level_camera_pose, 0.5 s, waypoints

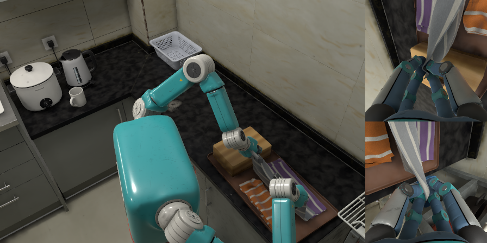R 366 1081 686, 51 80 32, 84 -38 -38, 0, tips 0 -3 123, 7 0 125, 0 8 128, -5 0 127. L 236 1076 923, 50 79 35, -12 46 -88, 0, tips 0 4 123, 8 0 126, 0 -6 124, -5 0 127. Base. Camera 1259, -5 69 72, 100 7 0
R592770422551580532584462462000t500500500i500500500m500500500r500500500 L559769481550579535488546412000t500500500i500500500m500500500r500500500 B500500500

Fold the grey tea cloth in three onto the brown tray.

R591777421550581532585461465000t500533467i456500446m500447437r553500438 L558775480548581533488544411000t500466467i452500443m500543447r549500440 B500500499
